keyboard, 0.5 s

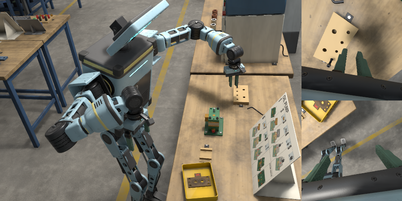R -148 876 943, 0 100 0, -52 0 -85, 110. L 374 1078 1564, -1 100 -1, -99 -1 -14, 23. Base. Camera 1196, -7 59 81, 99 11 0

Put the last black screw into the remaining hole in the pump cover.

L> d42 f22 w81 q39
